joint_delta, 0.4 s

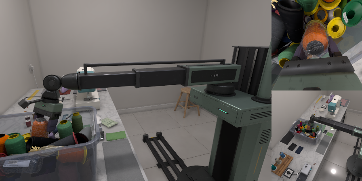R joints 2 226 222 13 -74 121, 951 7 181, 29 20 -94, 81 -58 13, 58. Torso joints 622. Base. Camera 758 663 520, -28 -91 -31, -96 30 0

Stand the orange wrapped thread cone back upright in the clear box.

R476505505411484505499
